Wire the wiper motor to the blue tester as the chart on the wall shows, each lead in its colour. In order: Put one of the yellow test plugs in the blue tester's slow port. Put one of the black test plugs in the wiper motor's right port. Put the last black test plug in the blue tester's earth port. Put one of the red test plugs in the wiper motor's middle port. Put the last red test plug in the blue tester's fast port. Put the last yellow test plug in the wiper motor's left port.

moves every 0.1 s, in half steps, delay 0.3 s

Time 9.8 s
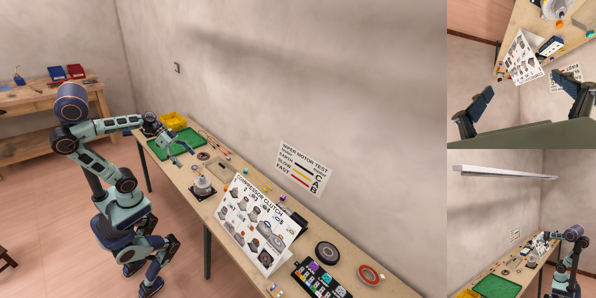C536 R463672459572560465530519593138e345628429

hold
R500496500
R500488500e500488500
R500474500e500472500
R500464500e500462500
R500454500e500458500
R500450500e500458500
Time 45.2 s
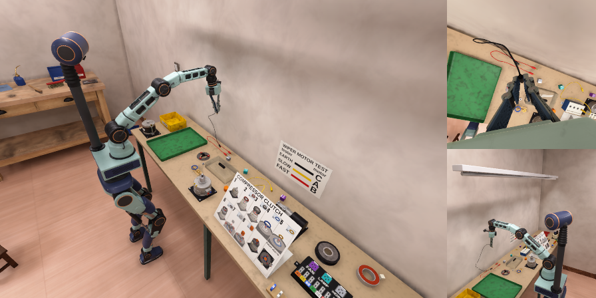C536 R496672611519598503595482473012e413616557

R500478500507506500500
R502468499510510500500
R503462501513512501500
R501458502513512501500
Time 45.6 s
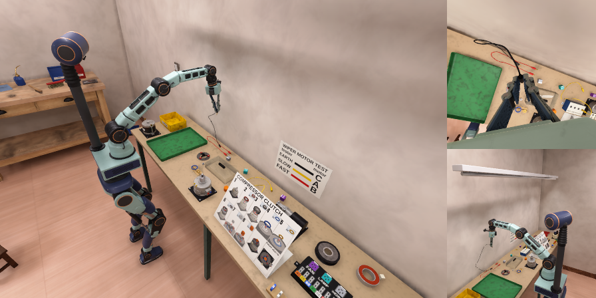C536 R496671612520598504594482472012e413615557

R501458502513512501500
R499454503516514501500
R501446502518516502500
R498434501520520501500
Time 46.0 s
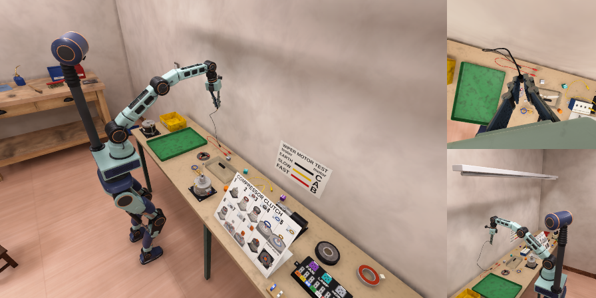C536 R496662612520597511591486462012e413613554

R499426503523522501500
R498420504524522500500
R499418503526524502500
R499416503527526504500
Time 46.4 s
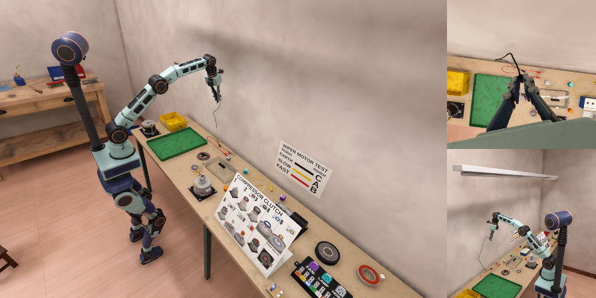C536 R496650612521595522585493448012e412610550

R498418501527526504500
R499420498526524502500
R499424496524524503500
R502430492525526505500
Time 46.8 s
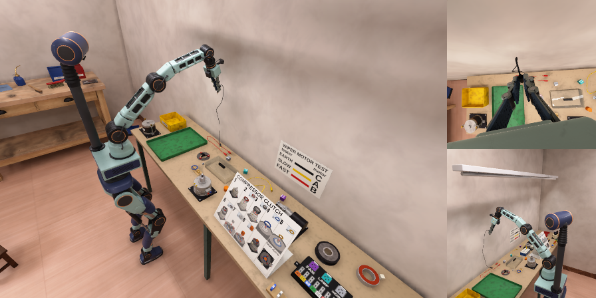C536 R496632613525590536574506433012e410606546

R507438488523526506500
R508436483523528506500
R512440482523528506500
R514446478522528507500
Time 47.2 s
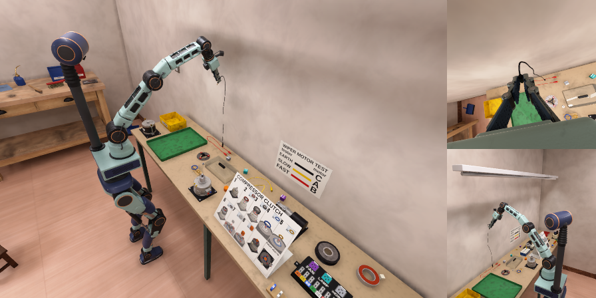C536 R496616611531583546559521422012e408601542

R516452474522528507500
R516460474519524506500
R515466473516522506500
R514474478513520505500
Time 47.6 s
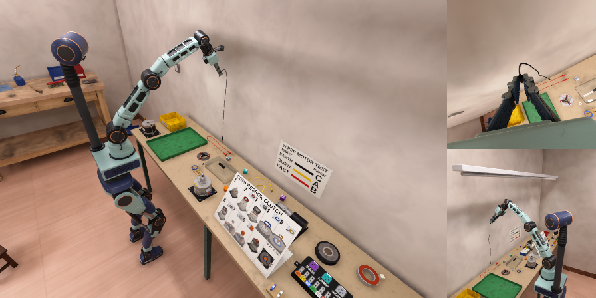C536 R498603607538576553540538417012e407599538

R514480481511516505500
R513482479509514503500
R515486480509514503500
R514486481509512503500
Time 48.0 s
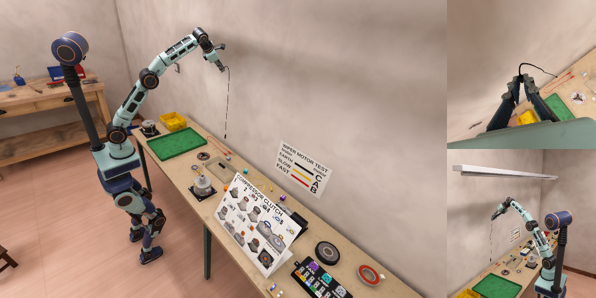C536 R501597602543572555526548416012e405597534

R515490483507512503500
R511494485504508502500
R506496491503504501500
hold
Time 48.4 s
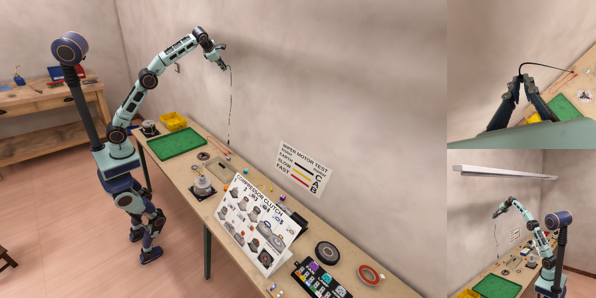C536 R504593597547569555515556418012e405596532

R500500500500502500500
hold
hold
hold
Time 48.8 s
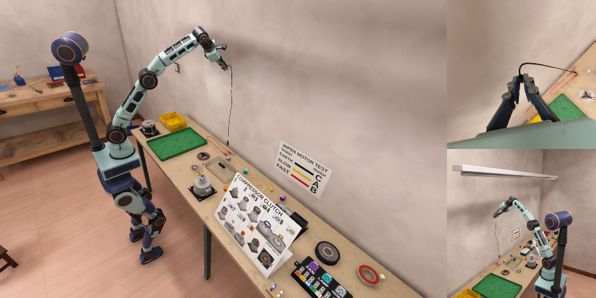C536 R505592595548568555512557419012e405596531

hold
hold
hold
hold
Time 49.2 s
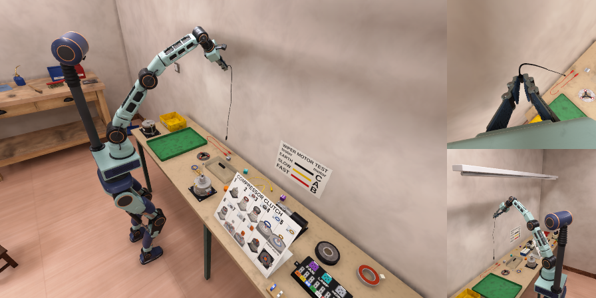C536 R506593596548568555512557419012e405595531

hold
hold
hold
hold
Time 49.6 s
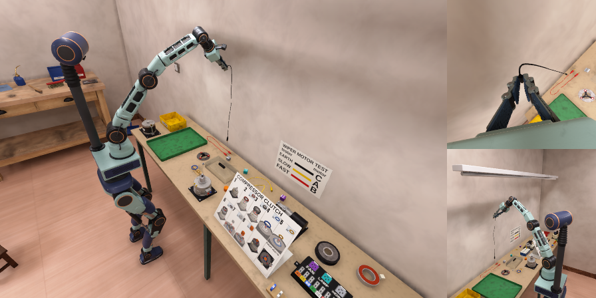C536 R505593596548568555512557419012e405596531

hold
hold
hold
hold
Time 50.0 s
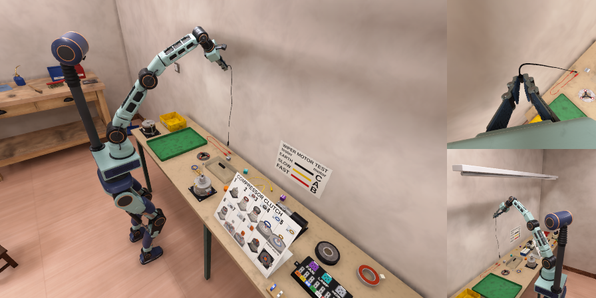C536 R506593596548568555512557419012e405596531

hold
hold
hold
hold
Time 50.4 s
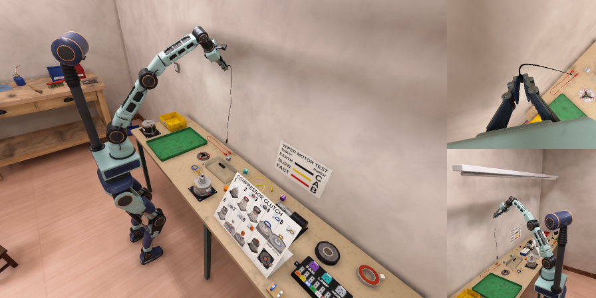C536 R506593596548568555512557419012e405596531

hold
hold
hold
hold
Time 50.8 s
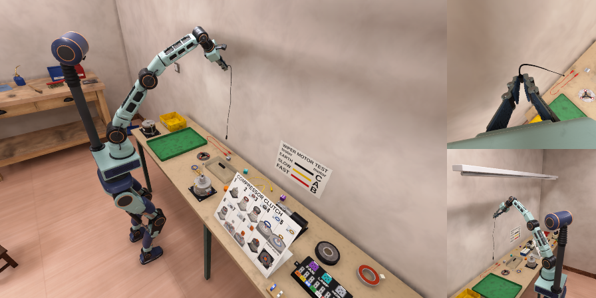C536 R506593596548568555512557419012e405596531

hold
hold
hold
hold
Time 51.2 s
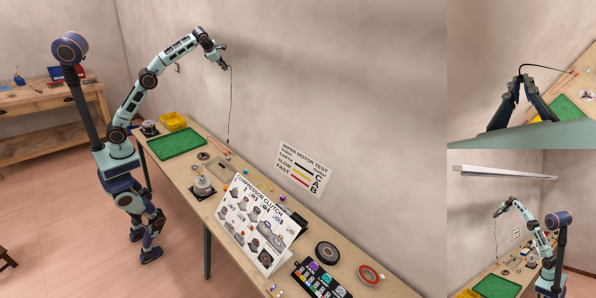C536 R506593596548568555512557419012e405596531

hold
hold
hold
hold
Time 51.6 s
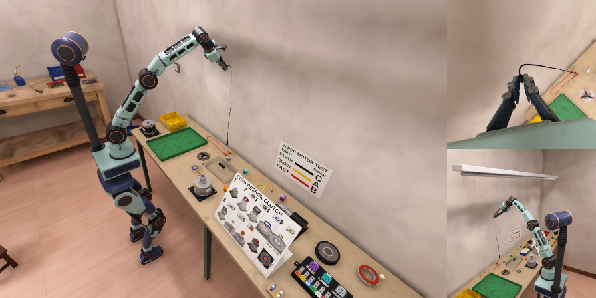C536 R506593596548568555512557419012e405596531

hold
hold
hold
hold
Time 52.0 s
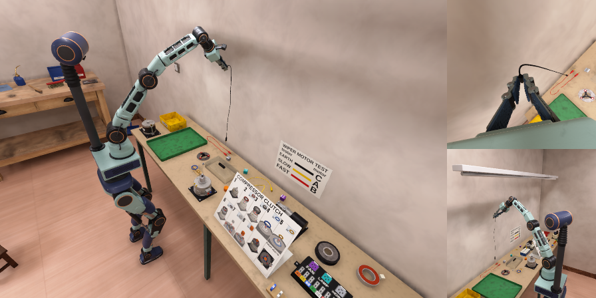C536 R506593596548568555512557419012e405596531

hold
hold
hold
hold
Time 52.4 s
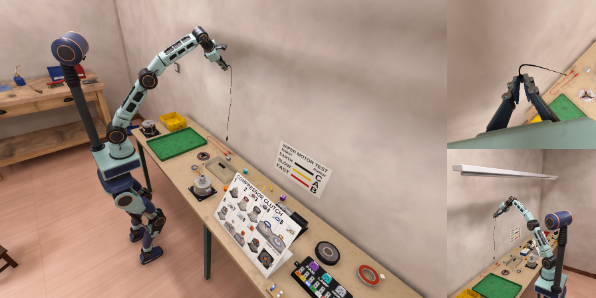C536 R506593596548568555512557419012e405596531

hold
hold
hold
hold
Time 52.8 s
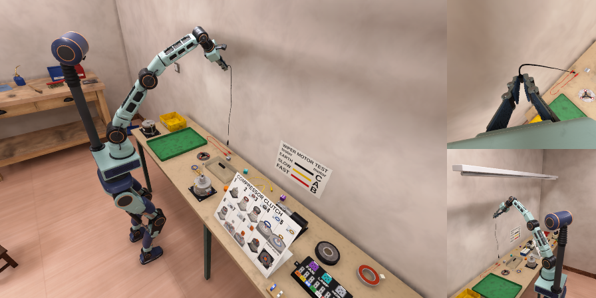C536 R506593596548568555512557419012e405596531

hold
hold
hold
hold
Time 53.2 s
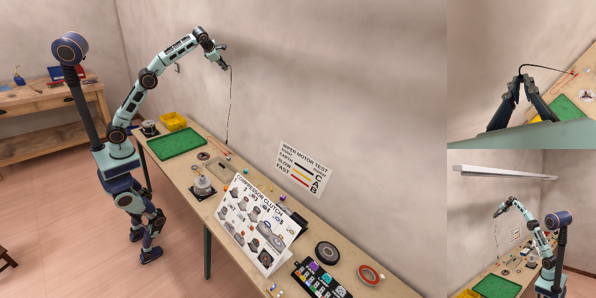C536 R506593596548568555512557419012e405596531

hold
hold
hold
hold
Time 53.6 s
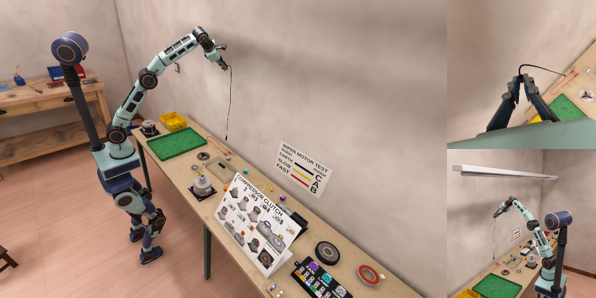C536 R506593596548568555512557419012e405596531

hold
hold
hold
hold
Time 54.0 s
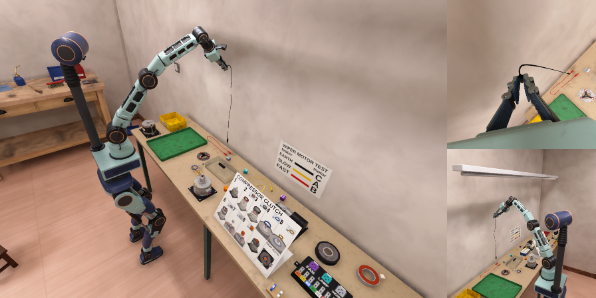C536 R506593596548568555512557419012e405596531

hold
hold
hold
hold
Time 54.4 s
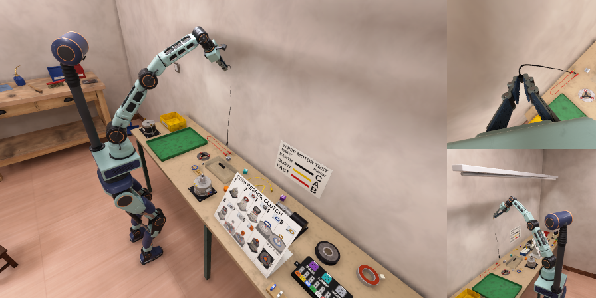C536 R506593596548568555512557419012e405596531

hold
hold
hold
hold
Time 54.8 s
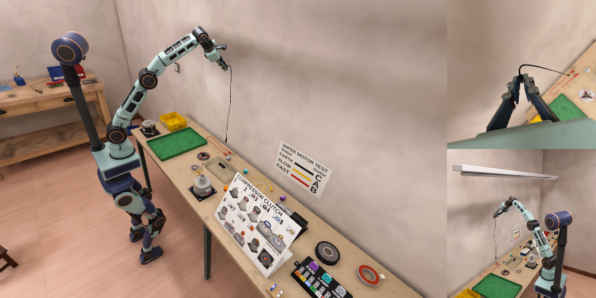C536 R506593596548568555512557419012e405596531

B500498500
B500495500
B499493500
B499491500
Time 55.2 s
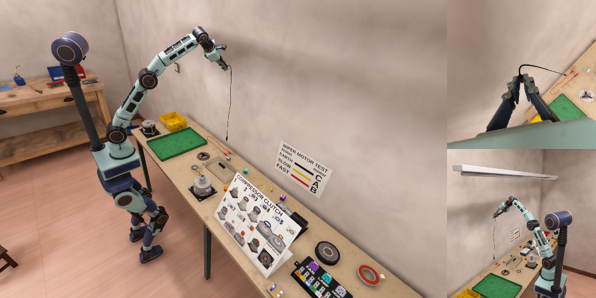C536 R506593596548568555512557419012e405596531

B499488500
B498485500
B498483500
B498482501
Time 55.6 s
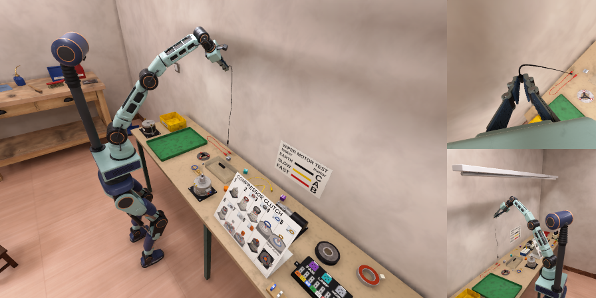C536 R507593593548568555512557419012e407596529

B498480501
B498477500
B498474500
B497472500
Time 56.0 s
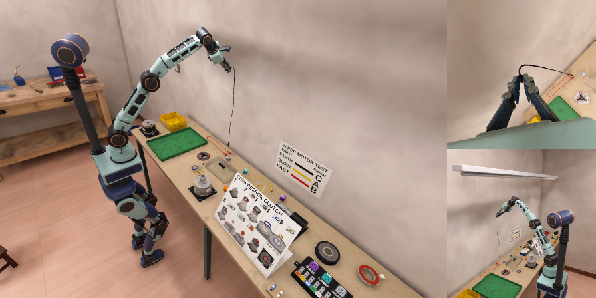C536 R511592586548568555512557419012e410595523

B497471500
B497470500
B497468501
B496466501
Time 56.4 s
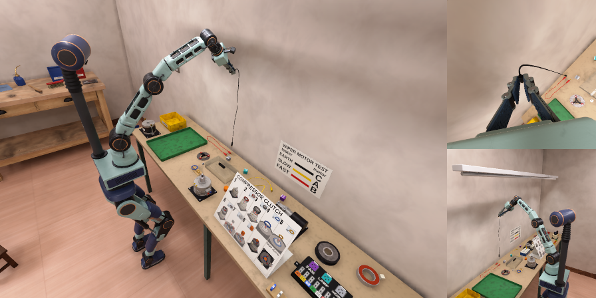C536 R518593577548568555512557419012e416596514

B496465501
B496465500
B496463500
B497462500
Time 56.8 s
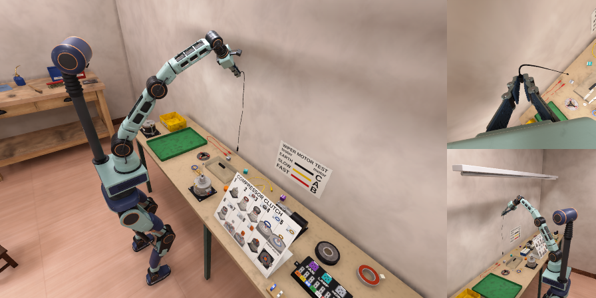C536 R525593565548568555512557419012e424596502

B497461501
B496460501
B495460501
B496460500
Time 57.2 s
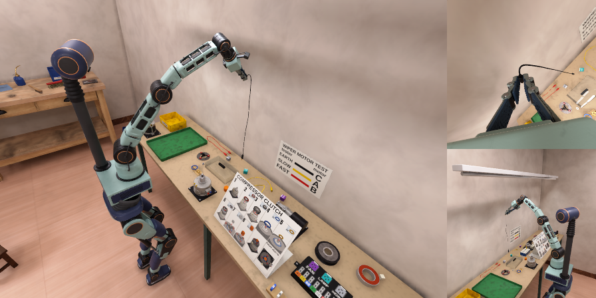C536 R534592551548568555512557419012e433596488

B496461500
B496461500
B496461501
B496461501
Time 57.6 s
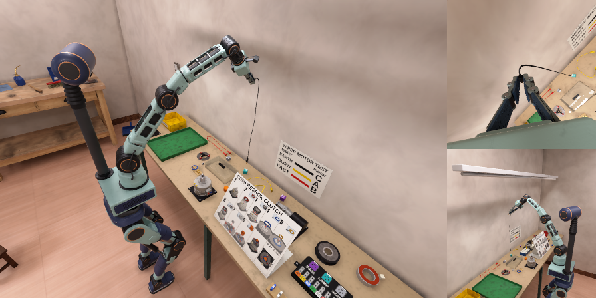C536 R543592536548568555512557419012e442596473

B496461501
B496462500
B496464500
B497465500
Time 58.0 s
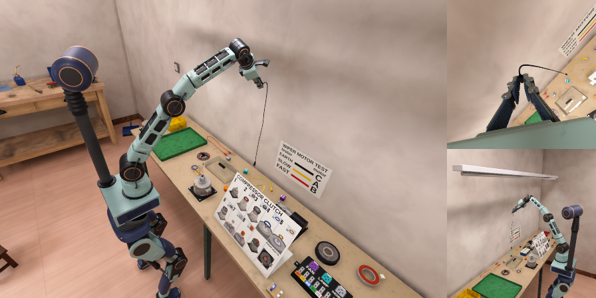C536 R551592524548568555512557419012e451596459

B497466501
B497467501
B496468500
B497470500
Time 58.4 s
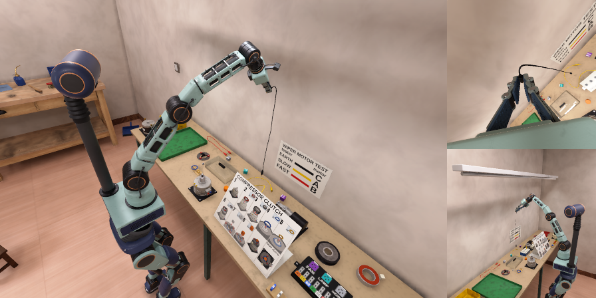C536 R561592509548568555512557419012e460596445

B497471500
B497474501
B498476501
B498477500
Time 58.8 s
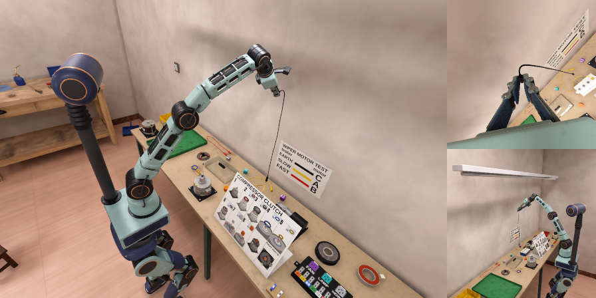C536 R568592497548568555513557419012e468596433

B498480500
B498482500
B498484500
B499487500
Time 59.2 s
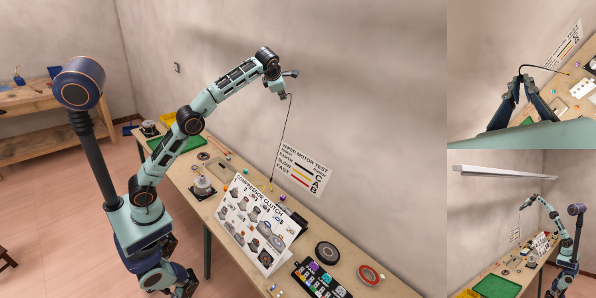C536 R574593488548568555513557419012e474595424

B499489500
B499491500
B499494500
B500497500
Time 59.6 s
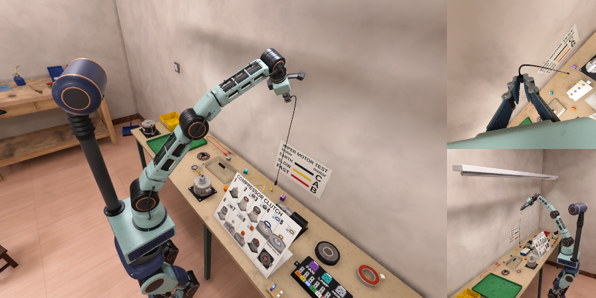C536 R578592483548568555513557419012e478596418

hold
B500498500
B501494500
B501490500
